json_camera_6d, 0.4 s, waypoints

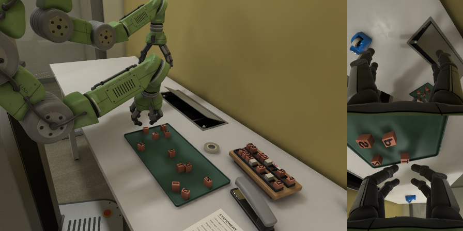R -106 11 896, -19 56 80, -95 10 -29, 26, tips 18 -21 147, 18 21 146, -18 21 147, -18 -21 147. L -87 -255 1171, -6 88 48, 95 20 -24, 126, tips 18 74 147, 18 -74 147, -18 -74 147, -18 74 147. Base. Camera 504, 6 -88 -48
{"right": {"position": [-0.106, 0.011, 0.896], "rotation": [0.242, 0.821, -0.517, -0.951, 0.096, -0.293], "gripper": 0.026, "thumb": [0.018, -0.021, 0.147], "index": [0.018, 0.021, 0.146], "middle": [-0.018, 0.021, 0.147], "ring": [-0.018, -0.021, 0.147]}, "left": {"position": [-0.087, -0.255, 1.171], "rotation": [0.309, -0.439, 0.844, 0.949, 0.197, -0.244], "gripper": 0.126, "thumb": [0.018, 0.074, 0.147], "index": [0.018, -0.074, 0.147], "middle": [-0.018, -0.074, 0.147], "ring": [-0.018, 0.074, 0.147]}, "base": [0.000, 0.000, 0.000]}

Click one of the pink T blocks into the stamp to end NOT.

{"right": {"position": [-0.107, 0.030, 0.906], "rotation": [0.241, 0.825, -0.511, -0.951, 0.096, -0.293], "gripper": 0.023, "thumb": [0.018, -0.018, 0.147], "index": [0.018, 0.019, 0.146], "middle": [-0.018, 0.018, 0.147], "ring": [-0.018, -0.018, 0.147]}, "left": {"position": [-0.087, -0.255, 1.170], "rotation": [0.309, -0.439, 0.844, 0.949, 0.197, -0.244], "gripper": 0.126, "thumb": [0.018, 0.074, 0.147], "index": [0.018, -0.074, 0.147], "middle": [-0.018, -0.074, 0.147], "ring": [-0.018, 0.074, 0.147]}, "base": [0.000, 0.000, 0.000]}
